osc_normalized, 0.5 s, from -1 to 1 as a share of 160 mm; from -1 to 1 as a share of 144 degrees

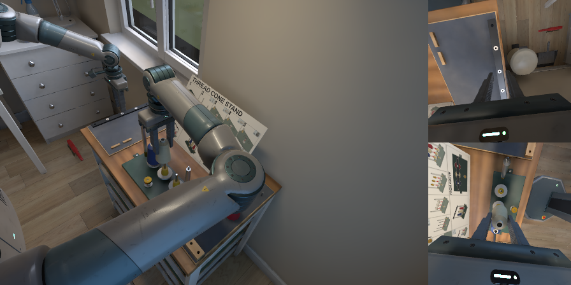R 542 54 196, 0 0 -100, -100 -5 0, 45. L 577 491 59, 0 0 -100, -4 100 0, 35. Base. Camera 269 -418 798, 52 46 -72, 75 -64 13

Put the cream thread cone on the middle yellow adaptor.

[0.006, -0.001, -0.048, 0.000, 0.000, 0.000, 0.45, 0.000, 0.000, 0.000, 0.000, 0.000, 0.000, 0.45, 0.000, 0.000, 0.000]
